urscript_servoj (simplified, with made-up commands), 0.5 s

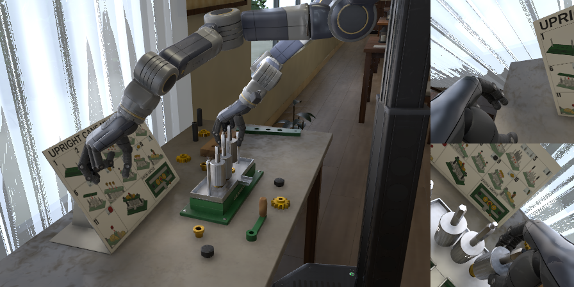R joints 11 45 -95 100 8 -93 87, 390 45 154, 0 0 -100, 100 0 0, 38, tips 15 20 124, 24 73 125, 5 72 125, -10 42 56, -22 42 51. L joints -3 84 99 70 -58 -55 -54, 590 485 253, 0 0 -100, -91 -42 0, 45, tips 15 -17 125, 24 -76 126, 6 -76 125, -10 -41 66, -21 -39 59. Torso joints 679. Base. Camera 241 1200 622, 15 -91 -37, -99 -15 -3
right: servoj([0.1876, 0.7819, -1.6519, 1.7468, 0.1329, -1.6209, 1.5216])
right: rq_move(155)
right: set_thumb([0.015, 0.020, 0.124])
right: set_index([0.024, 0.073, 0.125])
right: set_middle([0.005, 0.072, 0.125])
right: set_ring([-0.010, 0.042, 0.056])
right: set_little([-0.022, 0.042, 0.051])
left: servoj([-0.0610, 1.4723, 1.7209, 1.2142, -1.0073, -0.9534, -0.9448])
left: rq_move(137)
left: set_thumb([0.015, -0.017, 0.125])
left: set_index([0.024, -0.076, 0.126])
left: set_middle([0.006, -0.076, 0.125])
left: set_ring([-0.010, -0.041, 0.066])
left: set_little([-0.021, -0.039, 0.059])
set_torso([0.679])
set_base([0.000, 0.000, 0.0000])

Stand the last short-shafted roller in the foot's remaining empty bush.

right: servoj([0.1872, 0.7633, -1.6604, 1.7158, 0.1182, -1.5901, 1.5259])
right: rq_move(194)
right: set_thumb([0.018, 0.053, 0.113])
right: set_index([0.022, 0.055, 0.120])
right: set_middle([0.005, 0.056, 0.119])
right: set_little([-0.021, 0.042, 0.051])
left: servoj([-0.0611, 1.4720, 1.7215, 1.2155, -1.0060, -0.9535, -0.9464])
left: rq_move(136)
left: set_index([0.024, -0.076, 0.125])
left: set_middle([0.006, -0.077, 0.125])
left: set_ring([-0.010, -0.040, 0.066])
set_base([0.000, 0.000, -0.0001])
